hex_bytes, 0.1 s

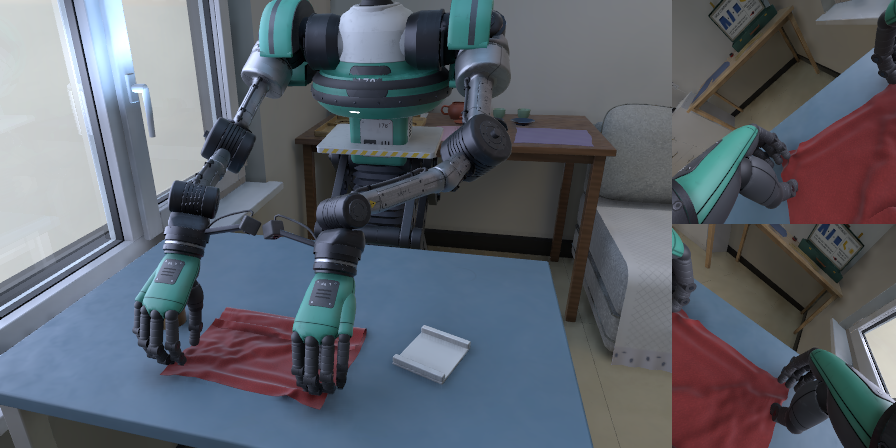R -237 449 611, 2 100 1, -30 1 -95, 29, tips 15 25 124, 21 69 125, 4 70 125, -13 70 122, -27 72 109. L -40 451 550, 1 100 1, 29 -1 96, 30, tips 15 -24 125, 21 -70 126, 4 -69 125, -13 -70 122, -27 -72 109. Base. Camera 478, -1 39 92, 100 3 0

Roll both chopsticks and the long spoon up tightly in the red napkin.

80080281C800800800B208008008008008008008008008008008008008008008008007FE816800800800AFA800800800800800800800800800800800800800800800800800800
